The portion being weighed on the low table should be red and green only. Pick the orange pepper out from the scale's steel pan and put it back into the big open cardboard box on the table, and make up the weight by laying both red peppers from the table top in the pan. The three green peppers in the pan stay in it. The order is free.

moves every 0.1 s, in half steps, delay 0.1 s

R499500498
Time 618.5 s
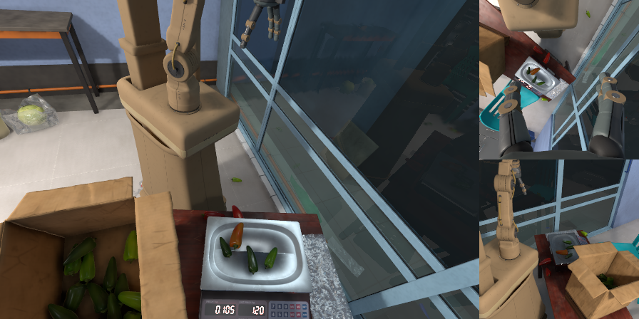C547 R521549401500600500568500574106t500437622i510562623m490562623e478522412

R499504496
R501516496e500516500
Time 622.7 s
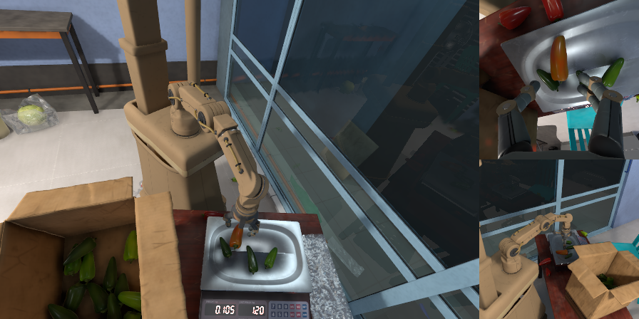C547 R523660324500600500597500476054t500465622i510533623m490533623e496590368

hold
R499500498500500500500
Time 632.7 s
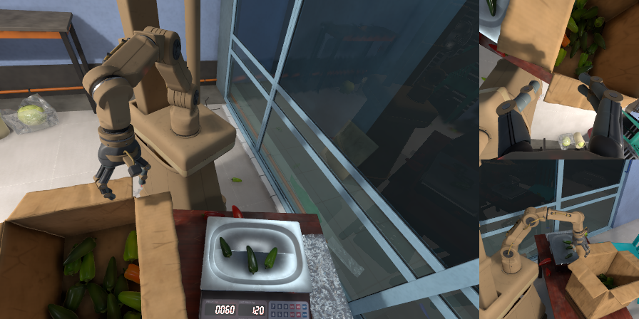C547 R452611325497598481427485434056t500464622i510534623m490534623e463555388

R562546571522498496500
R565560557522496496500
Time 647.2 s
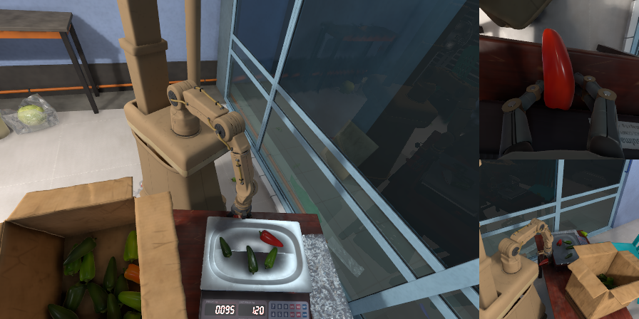C547 R527703353500600500598499522037t500473623i510525624m490525623e507601374

Rt500511497i500492498m500494498
Rt500511497
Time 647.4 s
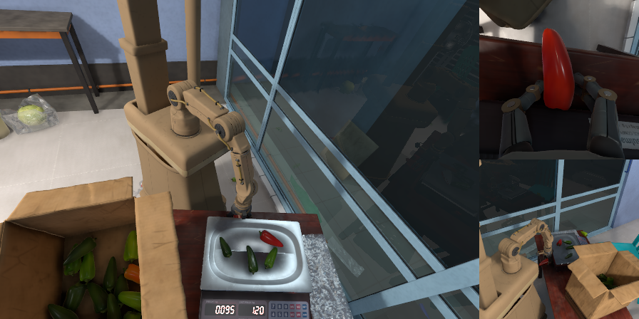C547 R527703353500600500598499522037t500474622i510525623m490524623e507601374

R498498501m500493499
R499484503i500492499
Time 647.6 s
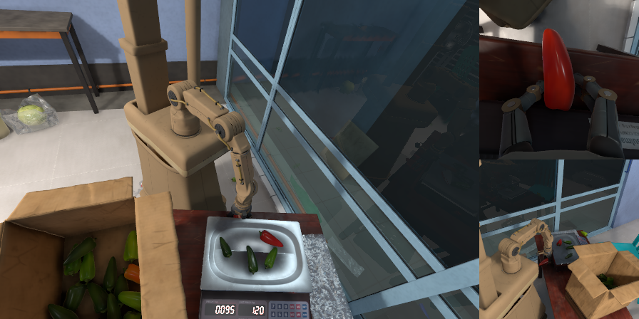C547 R527703353500600500598499522035t500475622i510524623m490524623e507601374

R499466504501496502500
R500442506500488500500i500492498
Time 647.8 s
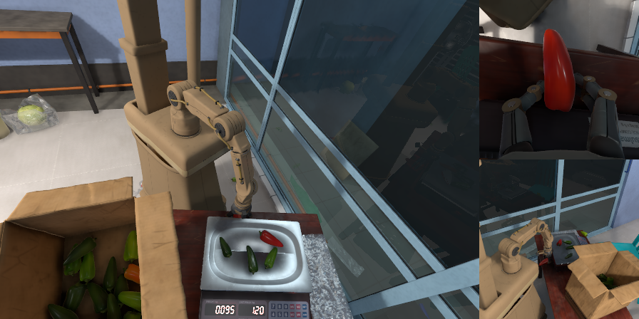C547 R527701353501600500598499522033t500476622i510524623m490523623e507599374

R499424504500478500500
R498420501500466500500
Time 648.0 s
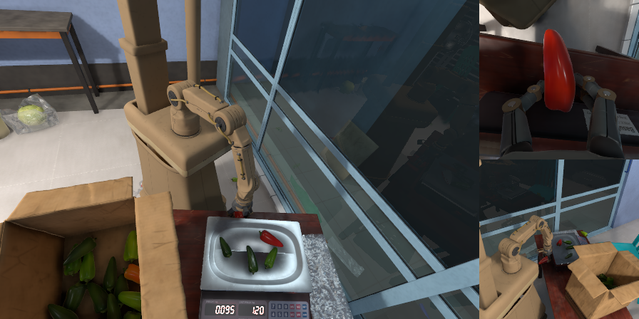C547 R527695354500600500597500526033t500476622i510524623m490523623e507594375

R498424494500458500500
R499436479500454500500
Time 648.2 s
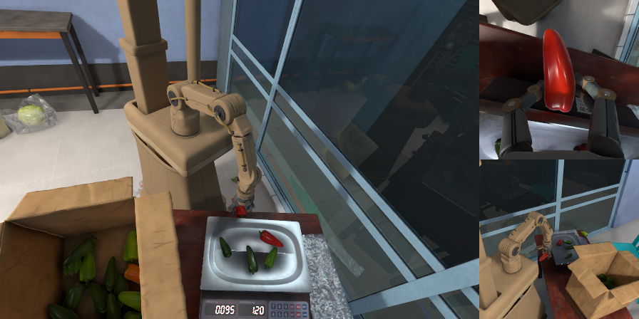C547 R527686354500600500592500538033t500476622i510524623m490523623e505586377

R501448466500454500500
R501456455501454502500
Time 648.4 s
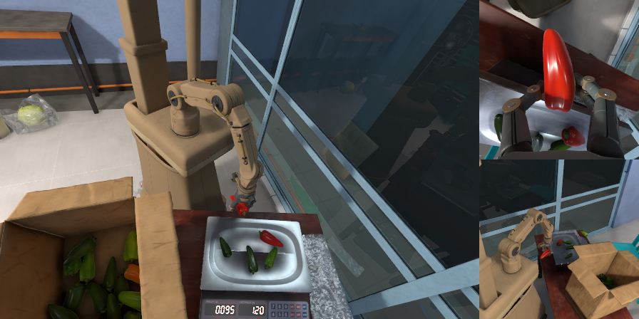C547 R527679352501600500584500554033t500476622i510524623m490523623e503581377

R500462447501452502500
R499468439500452500500
